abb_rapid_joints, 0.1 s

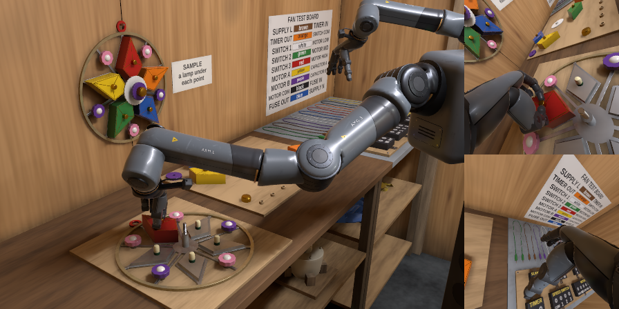R joints 97 38 -68 80 -112 83 -117, 604 53 283, 0 0 -100, 100 0 0, 96, tips 17 -13 122, 29 106 123, 6 107 125, -18 107 121. L joints -25 56 61 61 86 -89 -73, 173 777 46, 4 0 -100, -98 20 -4, 2, tips 17 -32 107, 25 -56 109, 6 -45 63, -14 -43 56. Torso joints 614. Base. Camera -774 895 586, 89 -28 -36, -30 -95 0
T_ROB_R: MoveAbsJ [97.1,38.3,-68.3,80.0,-111.7,82.5,-117.5], vmax, fine, tool0;
T_ROB_R: g_MoveTo 96.0;
T_ROB_R: Set_thumb [16.8,-12.7,121.9];
T_ROB_R: Set_index [29.1,106.0,123.5];
T_ROB_R: Set_middle [5.6,107.0,124.6];
T_ROB_R: Set_ring [-18.0,106.8,121.1];
T_ROB_L: MoveAbsJ [-25.4,55.8,61.5,60.7,85.7,-89.4,-73.2], vmax, fine, tool0;
T_ROB_L: g_MoveTo 2.2;
T_ROB_L: Set_thumb [17.0,-31.9,107.3];
T_ROB_L: Set_index [24.7,-55.9,108.8];
T_ROB_L: Set_middle [5.6,-45.2,63.1];
T_ROB_L: Set_ring [-13.6,-43.1,56.2];
Set_torso [614.4];
Set_base [0.0,0.0,0.0];

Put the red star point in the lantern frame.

T_ROB_L: MoveAbsJ [-25.5,55.9,61.6,60.8,85.7,-89.5,-73.0], vmax, fine, tool0;
T_ROB_L: g_MoveTo 3.9;
T_ROB_L: Set_thumb [17.0,-30.3,107.3];
T_ROB_L: Set_index [24.8,-57.7,108.9];
T_ROB_L: Set_middle [5.6,-45.2,63.0];
T_ROB_L: Set_ring [-13.5,-43.2,56.1];
Set_base [0.0,0.1,0.0];
